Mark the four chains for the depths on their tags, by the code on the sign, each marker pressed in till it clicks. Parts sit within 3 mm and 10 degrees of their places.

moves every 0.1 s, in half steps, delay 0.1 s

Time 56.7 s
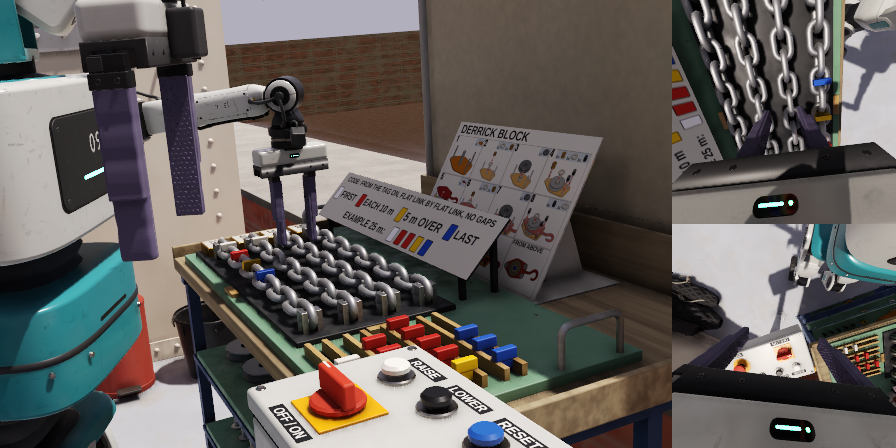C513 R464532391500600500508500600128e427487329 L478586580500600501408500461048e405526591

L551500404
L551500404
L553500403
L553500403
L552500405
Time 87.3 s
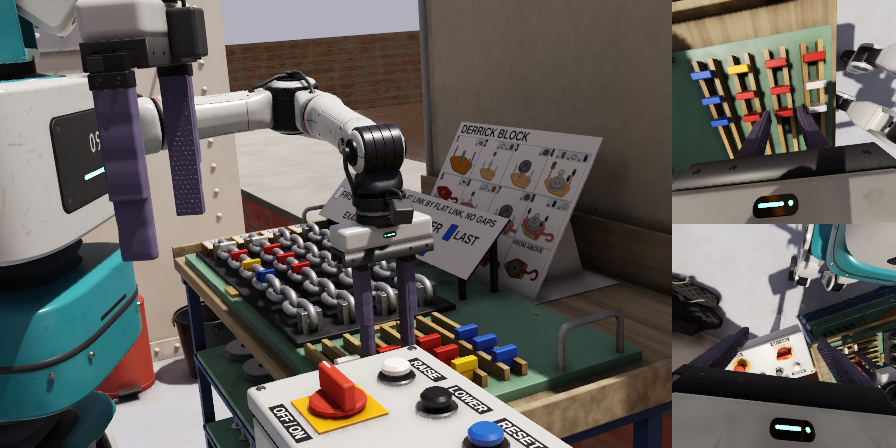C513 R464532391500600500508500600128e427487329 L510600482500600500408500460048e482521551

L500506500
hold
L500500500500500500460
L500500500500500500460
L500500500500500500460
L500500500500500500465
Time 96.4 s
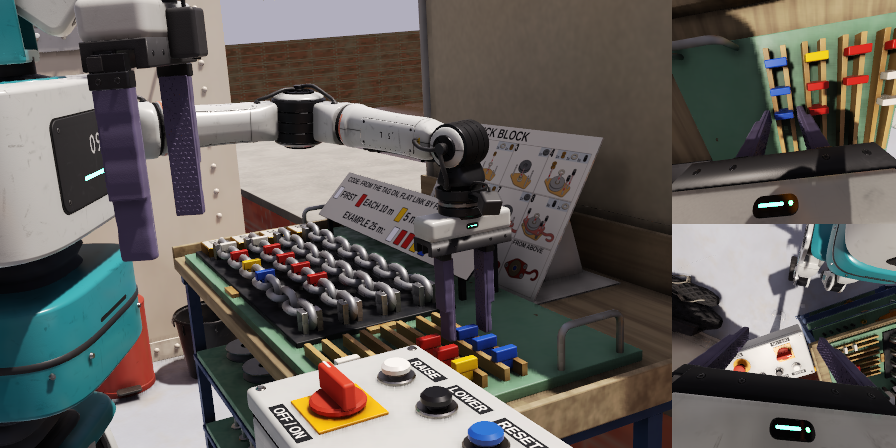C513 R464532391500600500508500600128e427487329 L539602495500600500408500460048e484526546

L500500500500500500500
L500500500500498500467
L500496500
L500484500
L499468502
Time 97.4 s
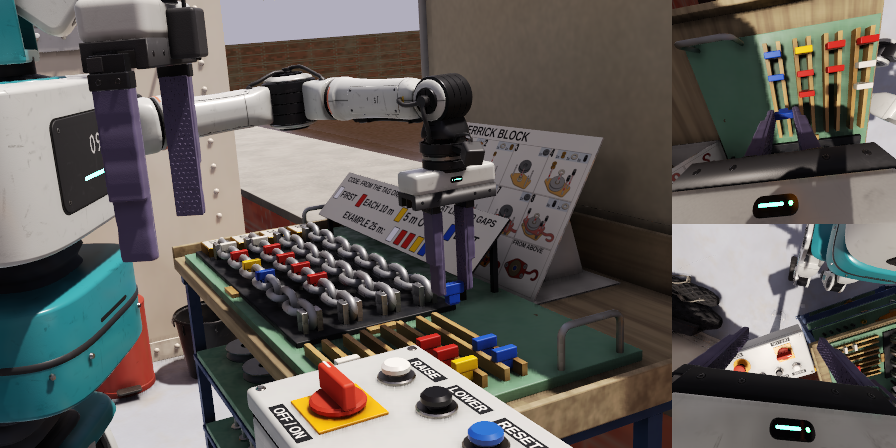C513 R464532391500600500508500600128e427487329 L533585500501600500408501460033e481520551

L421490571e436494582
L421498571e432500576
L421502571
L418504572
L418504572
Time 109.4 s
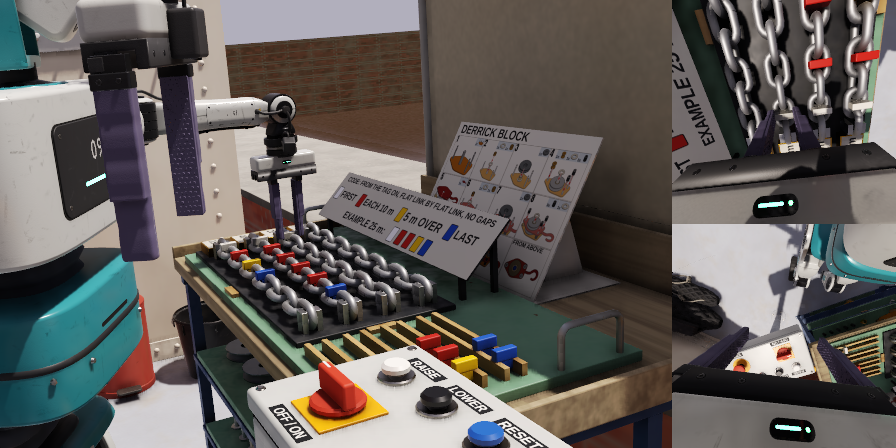C513 R464532391500600500508500600128e427488330 L470597632500600500408500460033e406526592

hold
L500500500500500500500
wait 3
L500500500500500500515
hold
hold
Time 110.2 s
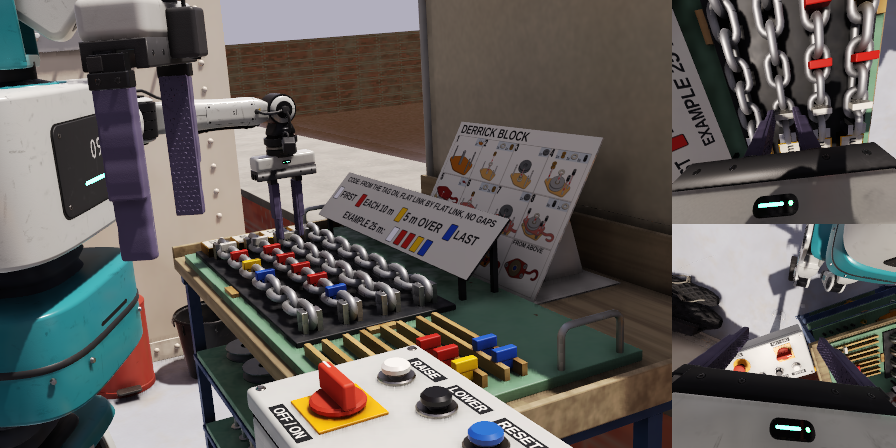C513 R464532391500600500508500600128e427488330 L470597632500600500408501460033e406526592

hold
hold
L501486498
L502468496
L511458474
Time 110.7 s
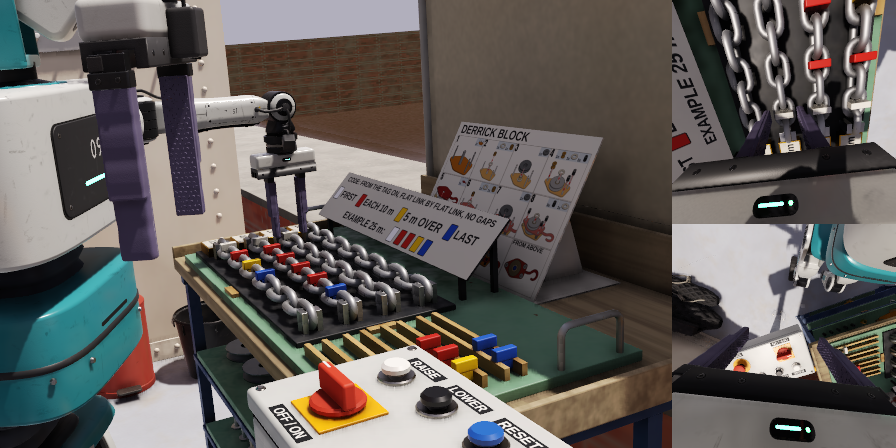C513 R464532391500600500508500600128e427488330 L470594632501600500408501460048e406526592

L523458445
L531470420
L537486405
L539496399e512502498
L540500398e518506499
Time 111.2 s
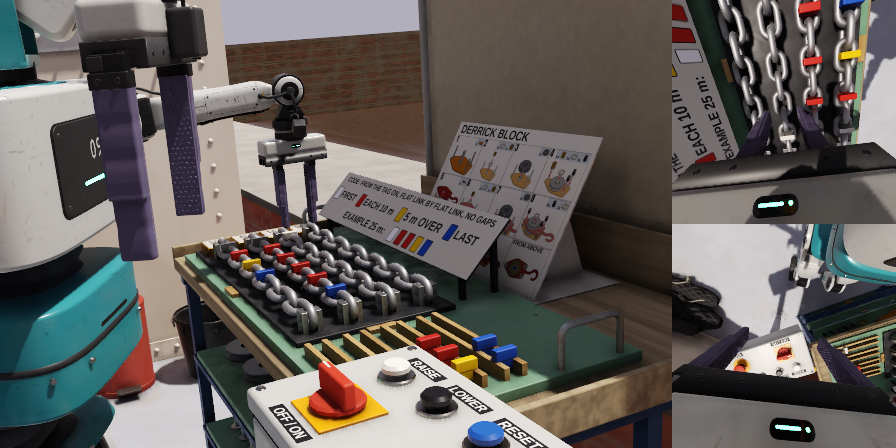C513 R464532391500600500508500600128e427488330 L478586612500600501408501460048e405525592

L539500399
L539500399497500501500
L538502399
L539500399
L539500399
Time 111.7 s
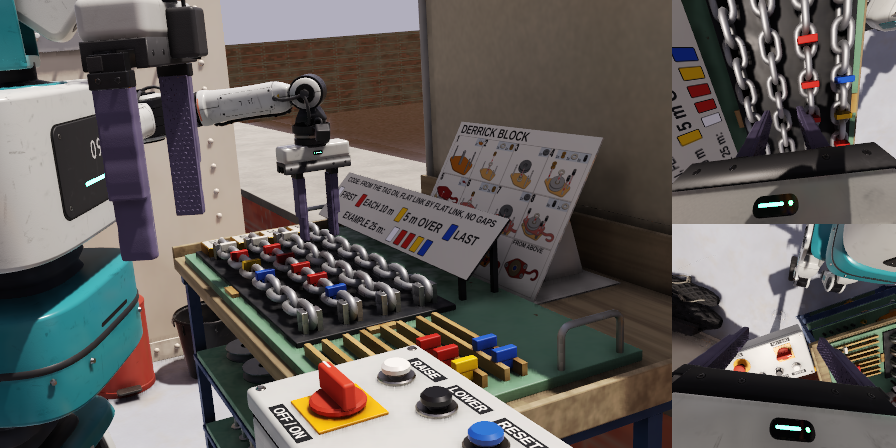C513 R464532391500600500508500600128e427488330 L488587584500600501408500460048e413525592

L539500399
L539500399
L539500399
L539500399
Re500500500 L539500399e578492478
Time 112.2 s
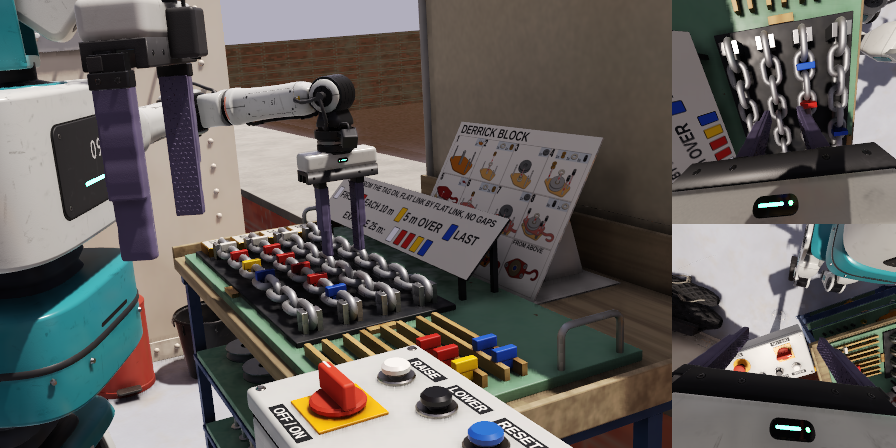C513 R464532391500600500508500600128e427488330 L499586556500600500408500460048e430525590

L539500399
L539498399
L539500399
L539500399
L539500401
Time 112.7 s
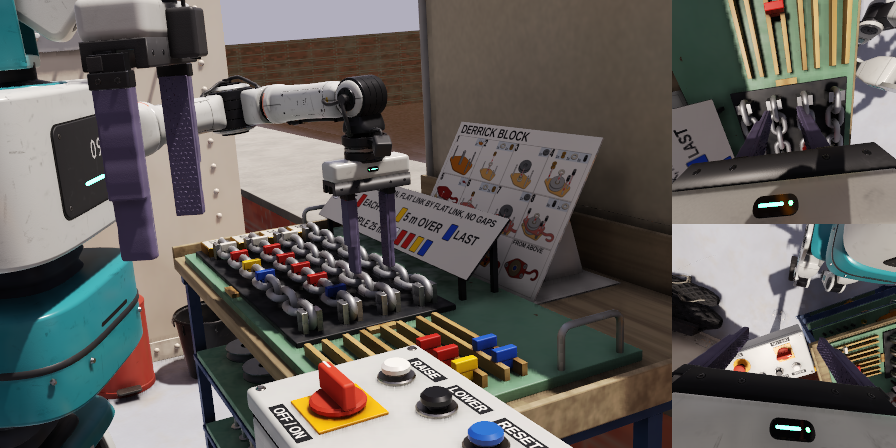C513 R464532391500600500508500600128e427488330 L510586528499600500408500460048e453523581

L539500401e575494438
L539502399e571490432
L539504399
L536512407
L533522416
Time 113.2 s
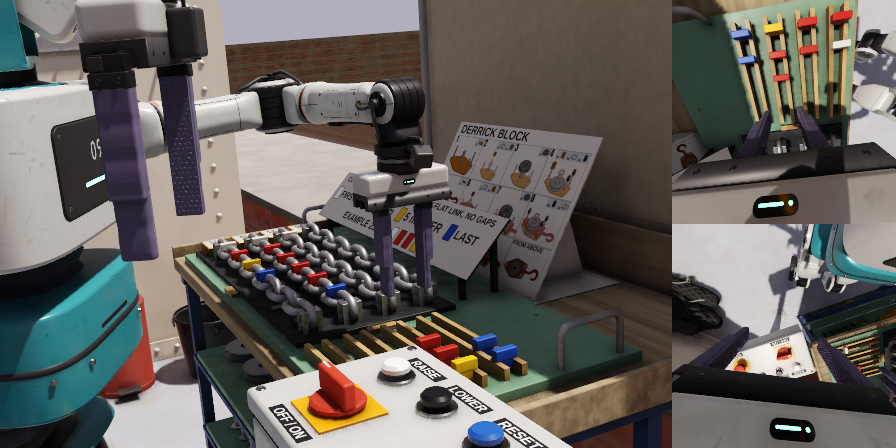C513 R464532391500600500508500600128e427488330 L520587500499600500408499460048e474522562

L524526441
L514526467
L506522485
L502516494
hold
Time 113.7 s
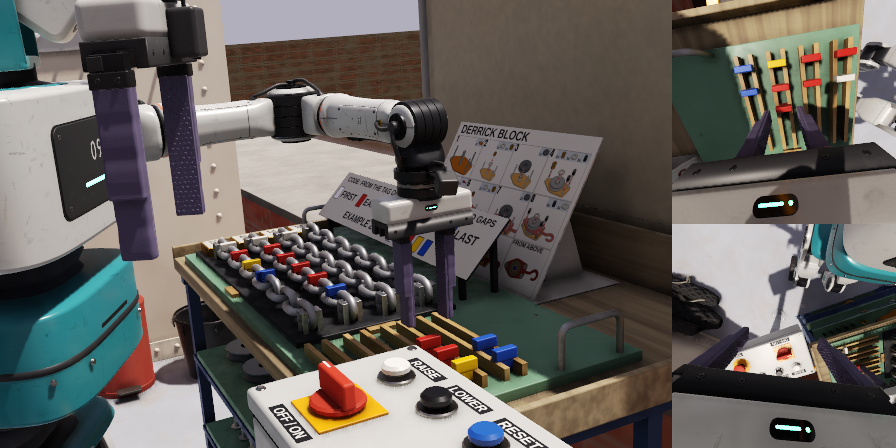C513 R464532391500600500508500600128e427488330 L524594488500600500408500460048e482525550

hold
hold
L500518500
L500536500
L500536500
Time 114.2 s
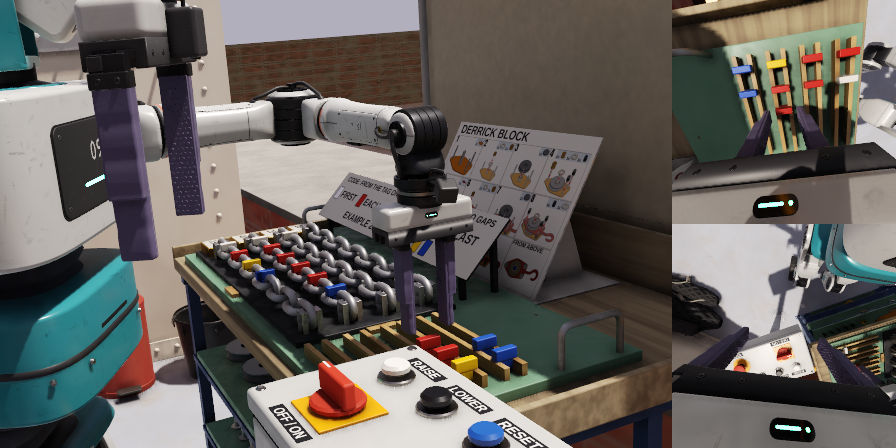C513 R464532391500600500508500600128e427488330 L524597488500600500408500460048e482526550

L500526500
L500514500
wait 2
L500500500500500500460
L500500500500500500460
L500500500500500500460
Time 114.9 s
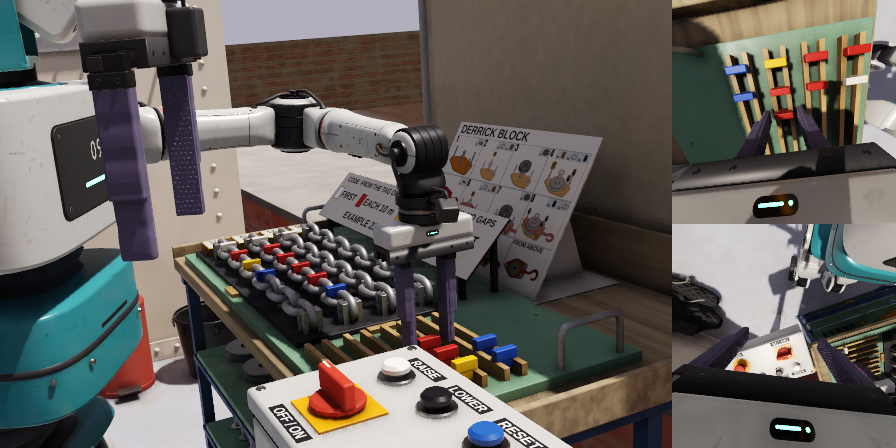C513 R464532391500600500508500600128e427488330 L525602488500600500408500460048e482529550

hold
L500500500500500500490
L500500500500500500490
L500498500500500500490
L500484500
L500464500
L498440506
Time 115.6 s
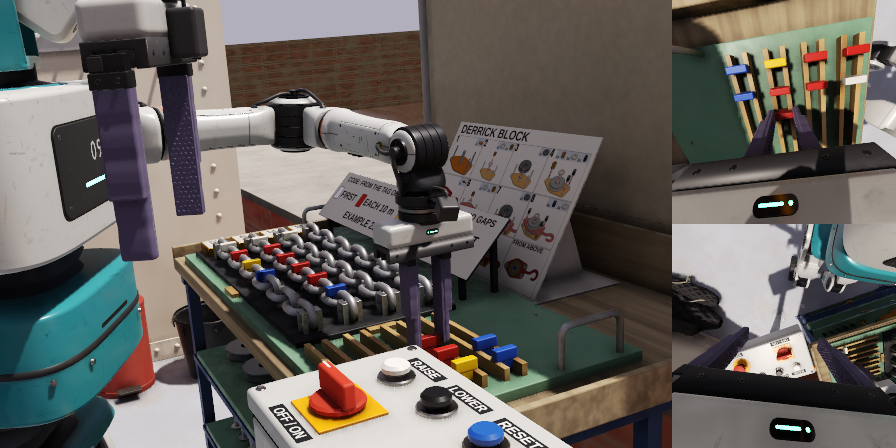C513 R464532391500600500508500600128e427488330 L525600488500600500408500460033e482528550

L493422517
L483428547
L470448577
L464472593e446488573
L463490599e437492574
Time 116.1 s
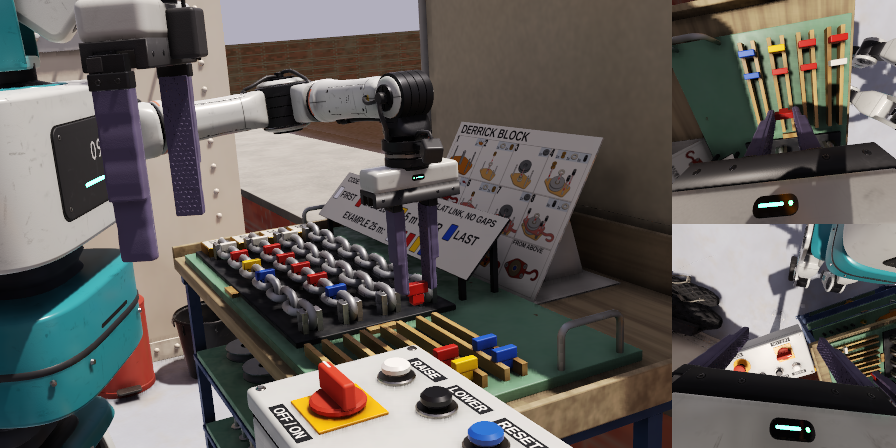C513 R464532391500600500508500600128e427488330 L521583498500600500408500460033e477521559

L461500601
L461500601
L462500601
L462502601
L460502602
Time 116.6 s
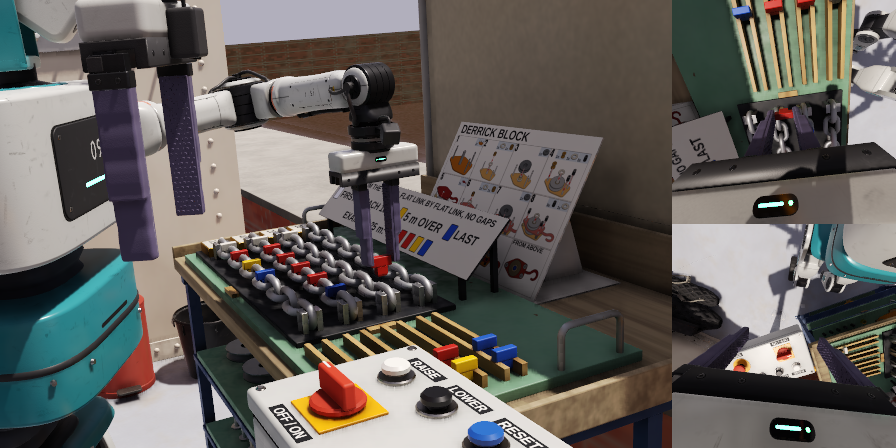C513 R464532391500600500508500600128e427488330 L511582526500600499408500460033e457522579

L460500602
L461500601
L462500601
L462500601
L462500601
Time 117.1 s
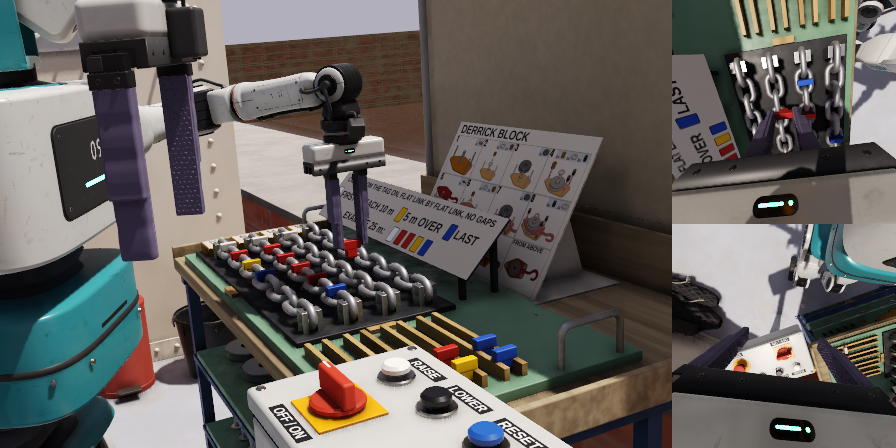C513 R464532391500600500508500600128e427488330 L500582555500600499408500460033e434524589

L462500601
L462500601
L461500601
L461500601
Re500498500 L462500601e460508498
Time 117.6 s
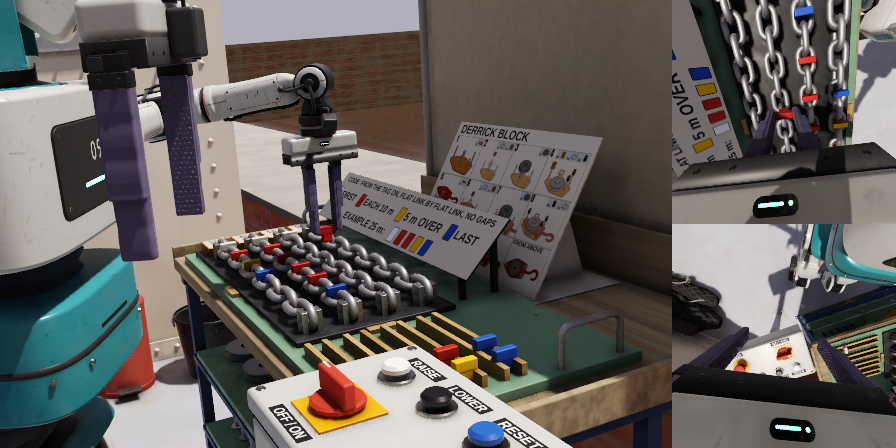C513 R464532391500600500508500600128e427488330 L489582583500600499408500460033e416525592

L462502601
L465508594
L467514584
L477516560
L487518536
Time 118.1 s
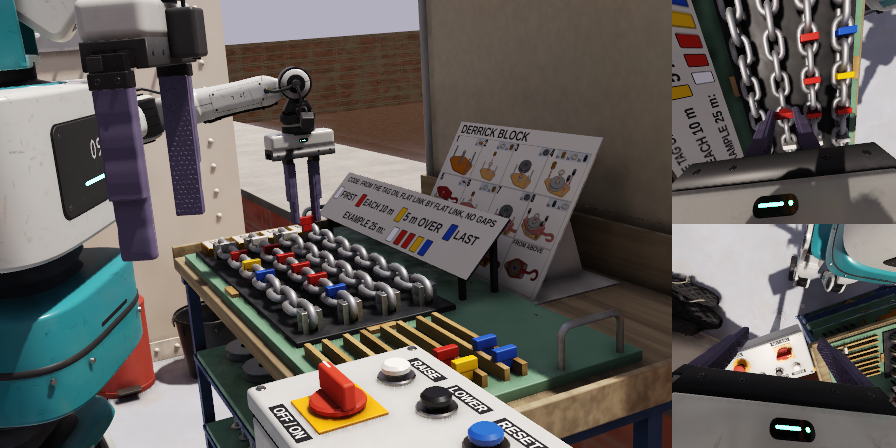C513 R464532391500600500508500600128e427488330 L480584609500600499408499460033e407526592

L493516517
L498512506
L499506502
hold
hold
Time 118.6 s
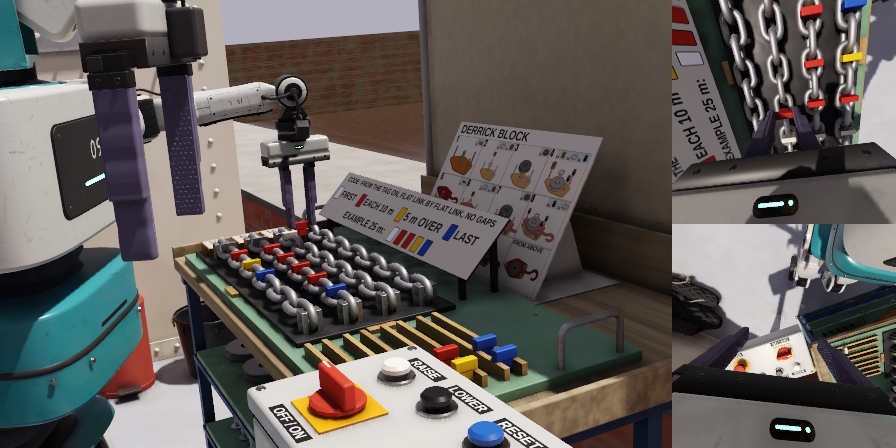C513 R464532391500600500508500600128e427488330 L478587615500600500408500460033e406526592

L501514498
L501528498
L501534498
L500534500
L500536500
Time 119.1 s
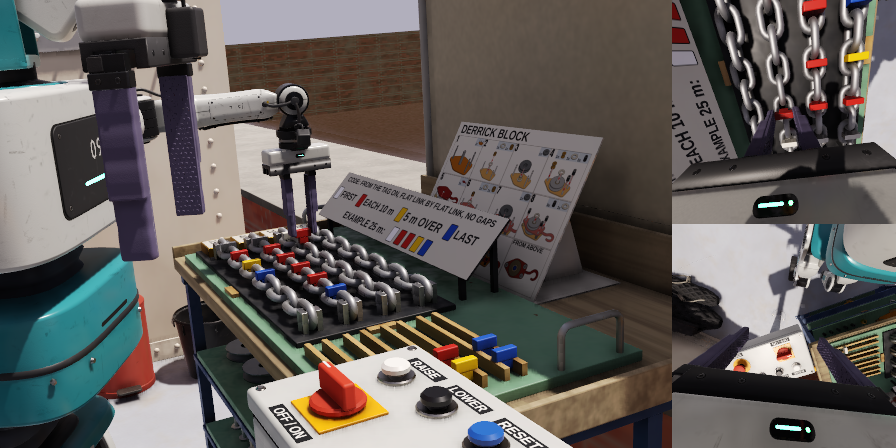C513 R464532391500600500508500600128e427488330 L478592614500600500408500460033e406526592

L500536500
L500532500
L499536502
L499520502e497508497
L499500502e496512498
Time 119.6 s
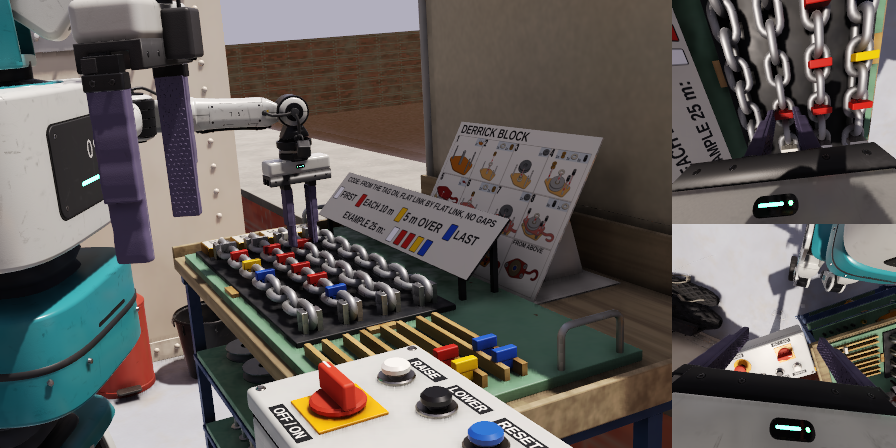C513 R463532390500600500508500600128e427488330 L478596614501600500408501460033e407525592

L499496502e494504500
hold
hold
hold
L500500500500500500500
hold
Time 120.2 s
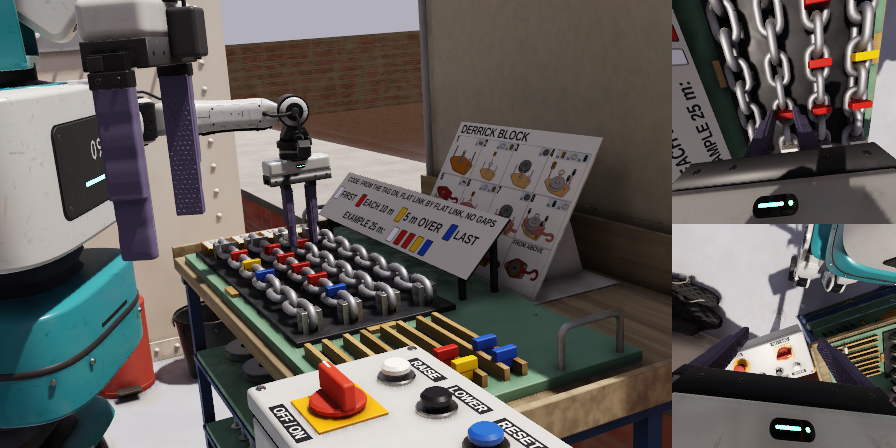C513 R464532391500600500508500600128e427488330 L478596614500600500408500460033e406526592

hold
hold
L500500500500500500515
hold
hold
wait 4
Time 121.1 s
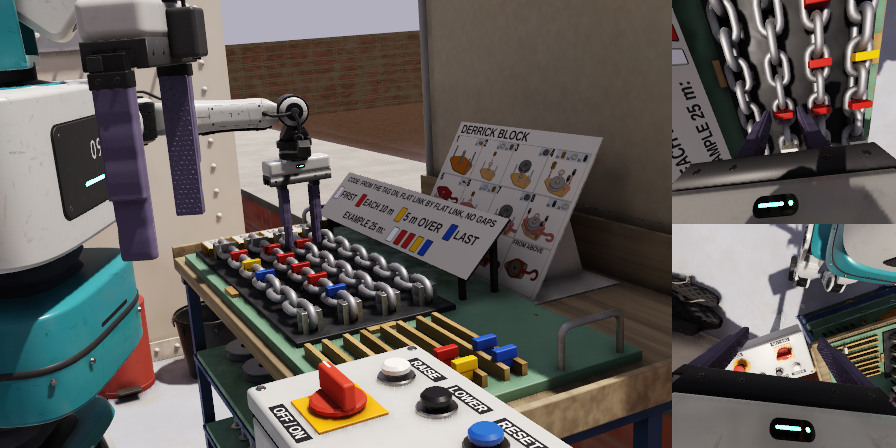C513 R464532391500600500508500600128e427488330 L478596614500600500408500460048e406526592

L500486500
L501470498
L510460476
L519458449
L529470425
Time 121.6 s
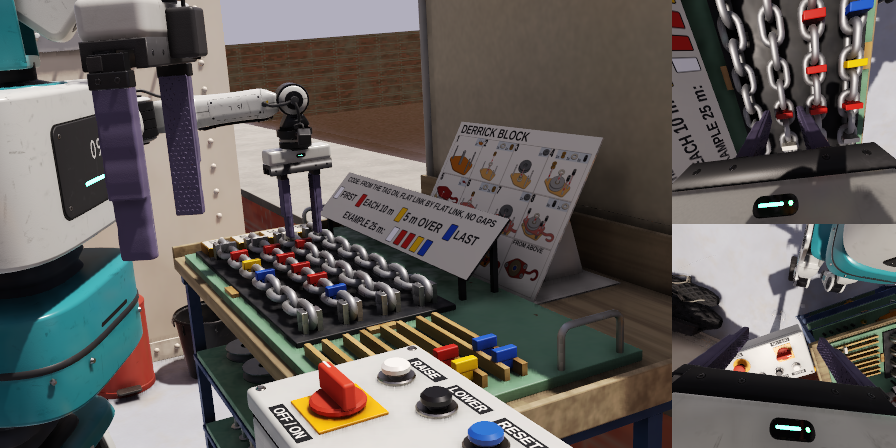C513 R464532391500600500508500600128e427488330 L479590611500600500408500460048e406526592

L535486411
L538494403
L538498403
L538500403
L538502403
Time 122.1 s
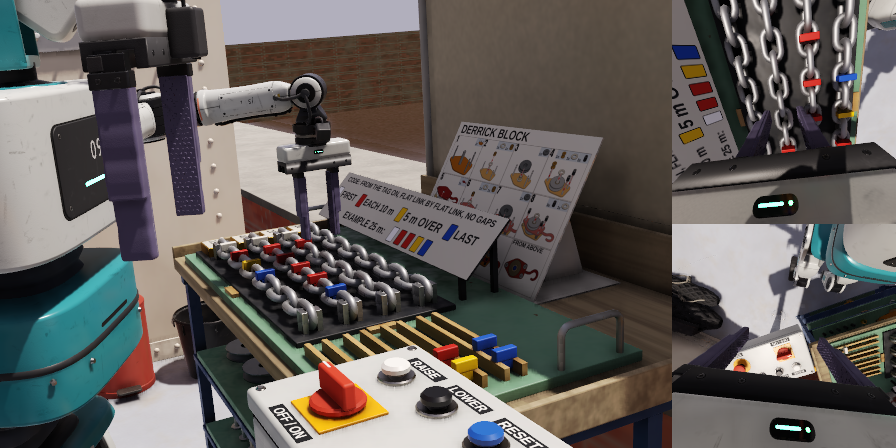C513 R464532391500600500508500600128e427488330 L489586585500600501408500460048e413525592

L538500403
L538500403
L537500405
L537500405
Re498500499 L538500403e573492480
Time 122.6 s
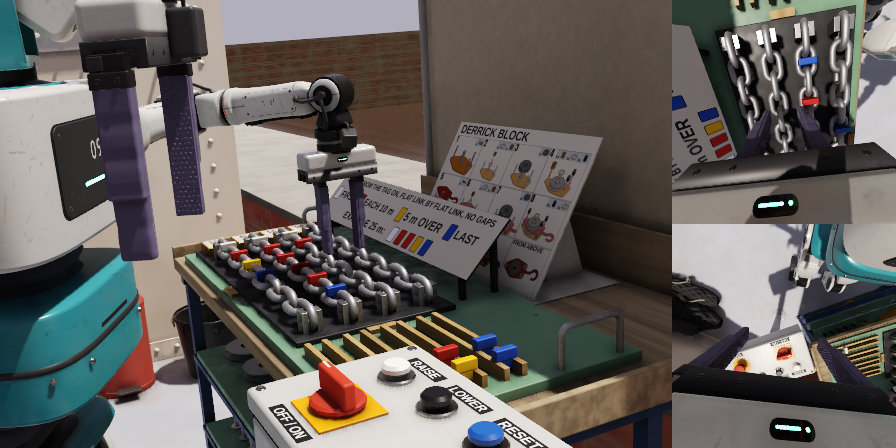C513 R464532391500600500508500600128e427488330 L499586559500600501408500460048e429525590

L538500403
L537498405
L535502404
L537502405
L538500403
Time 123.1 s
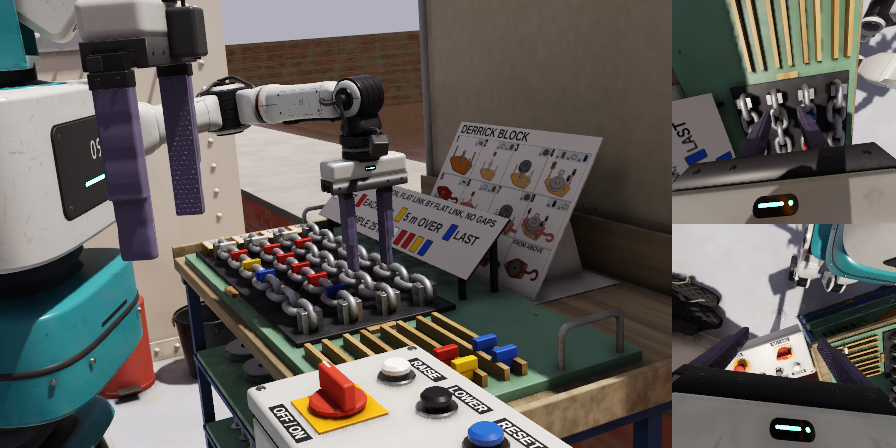C513 R464532391500600500508500600128e427488330 L509587532500600501408500460048e451523582

L538498403e576488443
L538500403
L537500405
L537500405
L537502405
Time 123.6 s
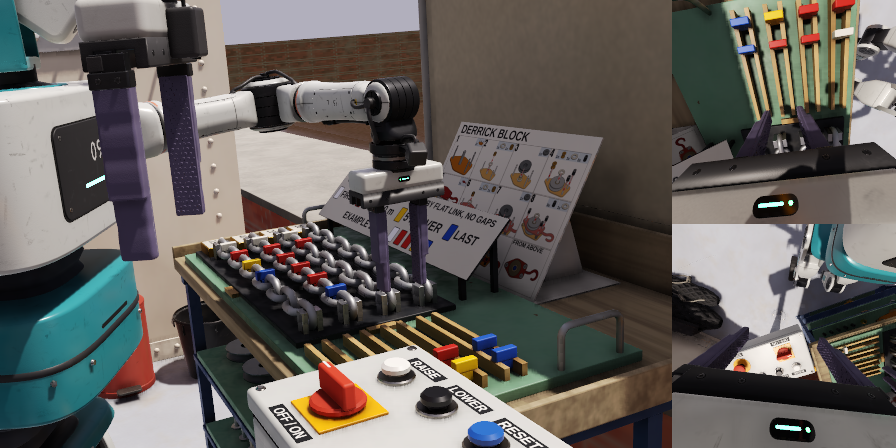C513 R464532391500600500508500600128e427488330 L519587505500600501408500460048e471521566

L537506405
L534514412
L530520423
L521524448
L512526470
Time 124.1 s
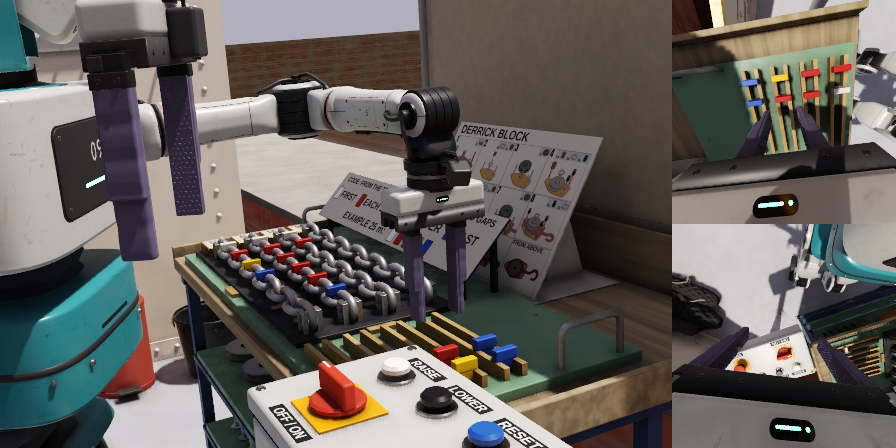C513 R464532391500600500508500600128e427488330 L528590481500600501408500460048e485523544

L505522487
L502514496
hold
L500502500
hold
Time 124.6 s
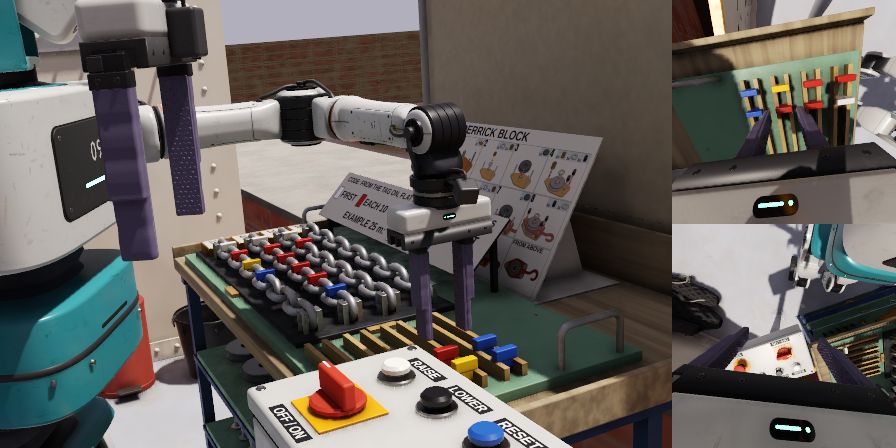C513 R464532391500600500508500600128e427488330 L529594478500600500408500460048e486525540

hold
L500518500
L500536500
L499536502
L502526501
L500514500
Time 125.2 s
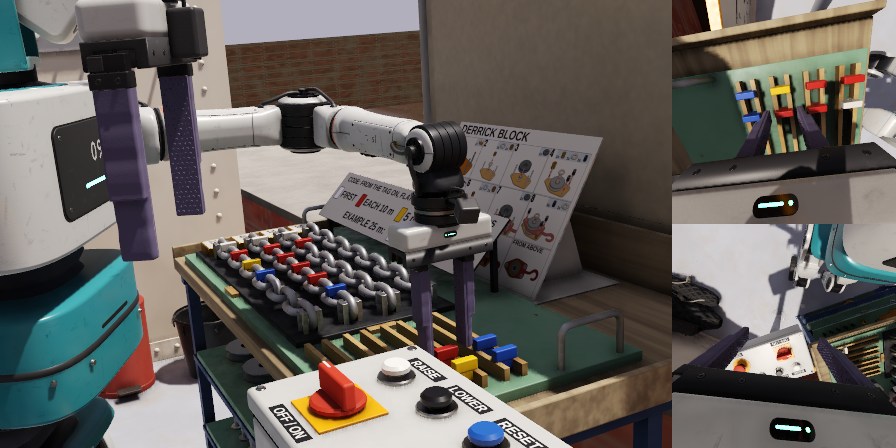C513 R464532391500600500508500600128e427488330 L529600478500600500408500460048e486528540

L500504500
L500500500
L500500500500500500460
L500500500500500500460
L500500500500500500460
hold
L500500500500500500465
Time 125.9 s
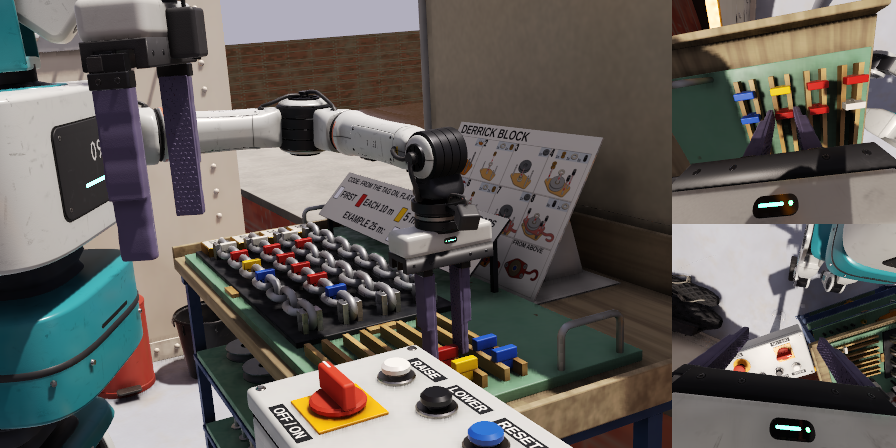C513 R464532391500600500508500600128e427488330 L529602478500600500408500460033e486529540

hold
L500498500
L500484500
L500468500
L498444504
L495426513
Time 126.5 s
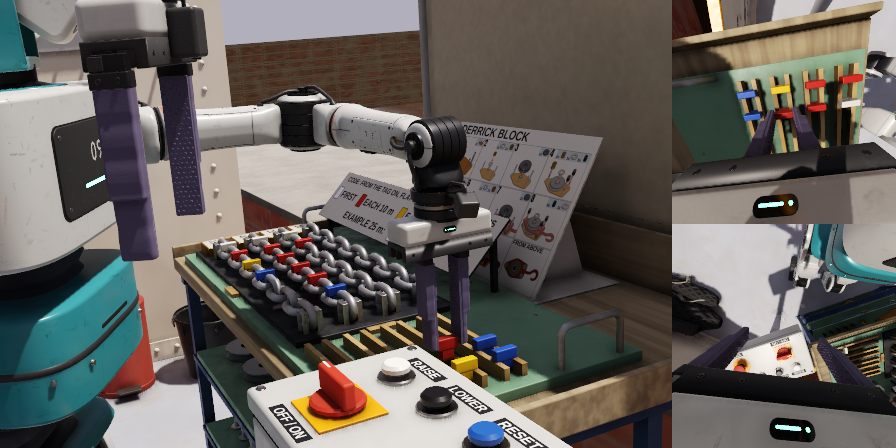C513 R464532391500600500508500600128e427488330 L529597479500600500408500460033e486527540

L486428540
L474444567e470470563
L467468586e460482575
L465488594e453494578
L462498597
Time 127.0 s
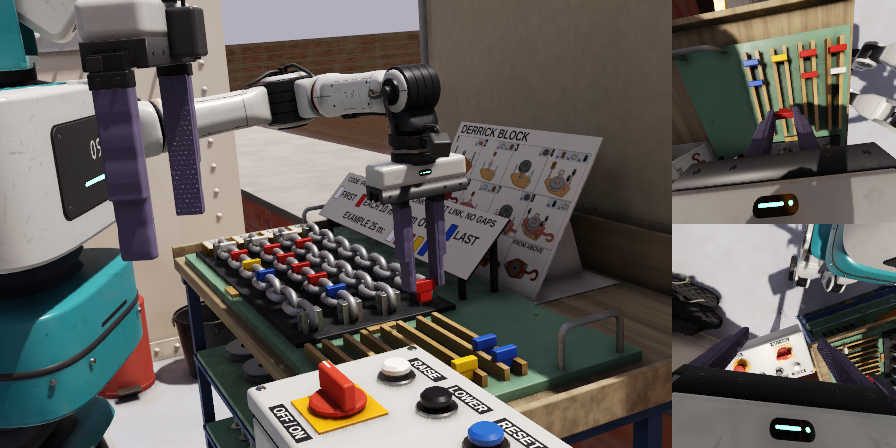C513 R464532391500600500508500600128e427488330 L523582495501600500408501460033e480519553

L462500597
L462500597
L464500598
L465500596
L465500596
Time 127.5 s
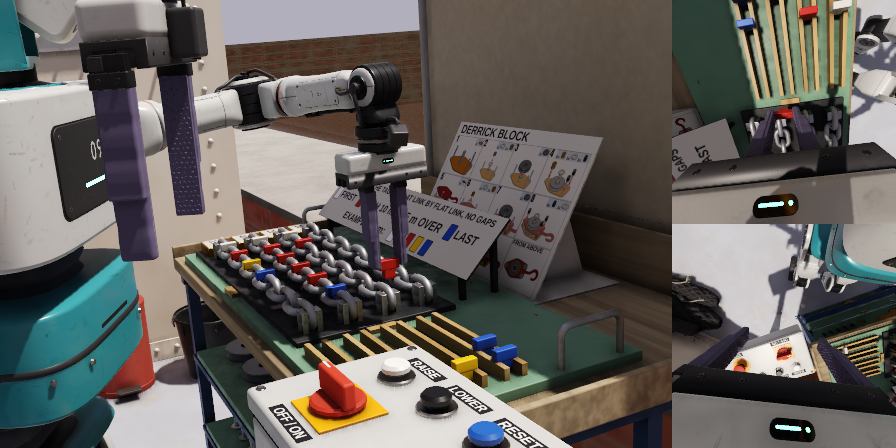C513 R464532391500600500508500600128e427488330 L513582522501600500408501460033e463521574

L462500597
L462500597
L465500596
L465500596
L464500598
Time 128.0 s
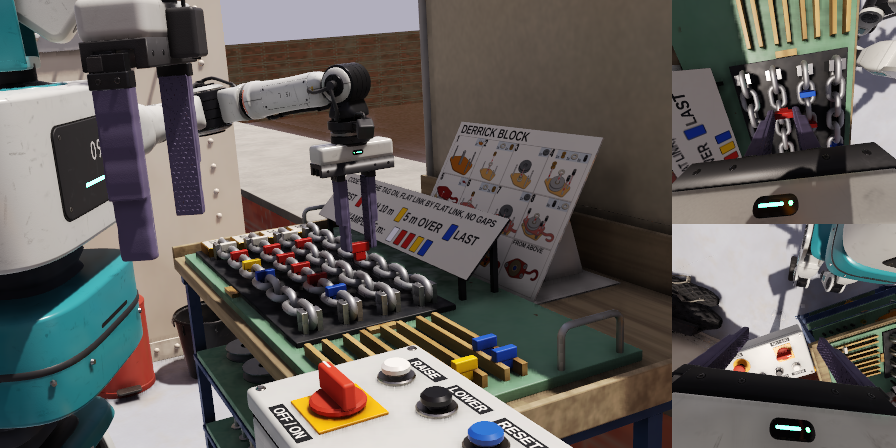C513 R464532391500600500508500600128e427488330 L503582549500600500408500460033e441523587

L464500598
L462502597
L463502595
L465500596
L465502596
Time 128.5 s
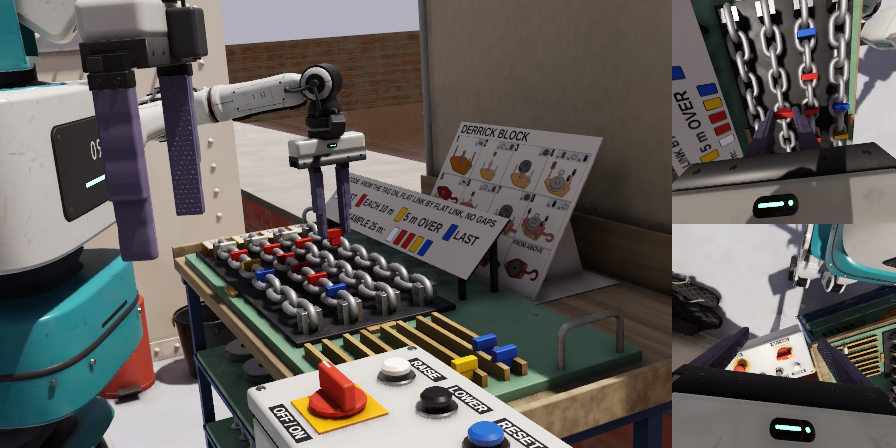C513 R464532391500600500508500600128e427488330 L493582576500600500408500460033e422525592

L466508588
Re502500501 L471514575e470508500
L480516553
L489518532
L496516516
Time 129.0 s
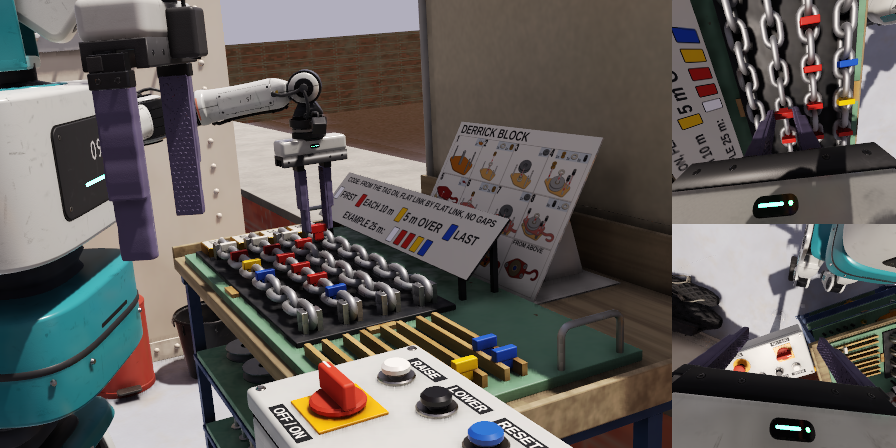C513 R464532391500600500508500600128e427488330 L486585595500600500408500460033e411526592

L498512506
hold
hold
hold
hold
L503514499
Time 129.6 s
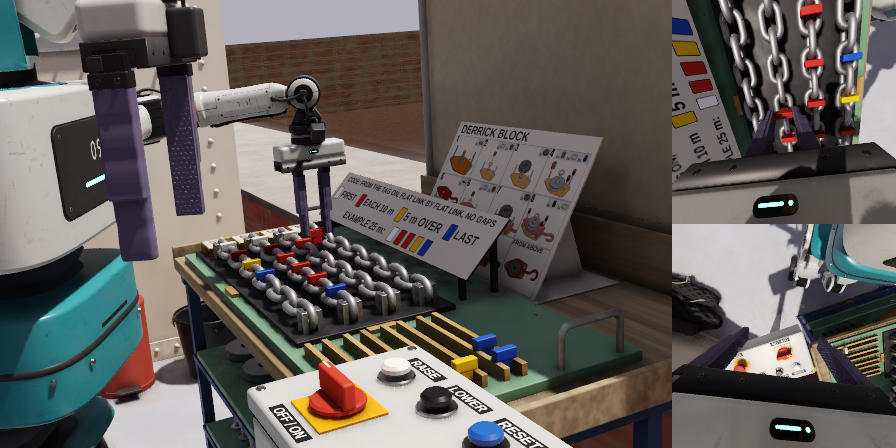C513 R464532391500600500508500600128e427488330 L485587597500600500408500460033e410526592

L503528499
L500534500
L500534500
L500536500
L500536500
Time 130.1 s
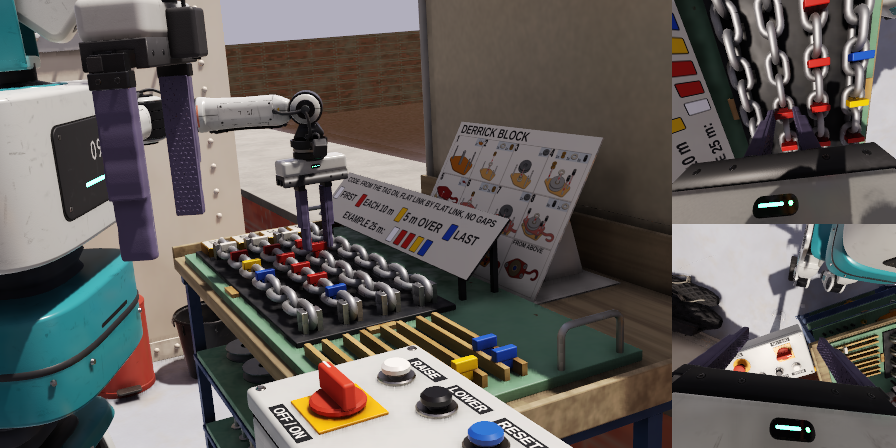C513 R464532391500600500508500600128e427488330 L486595597500600500408500460033e410526592

L500530500
L500534500
L500518500
L500500500
L500496500
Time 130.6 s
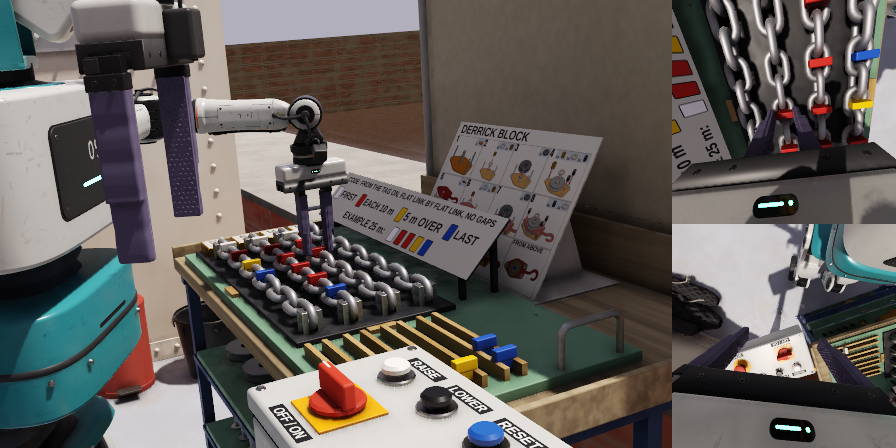C513 R464533391500600500508500600128e427488330 L485597597500600500408500460033e411526592

hold
hold
hold
L500496500500500500515
hold
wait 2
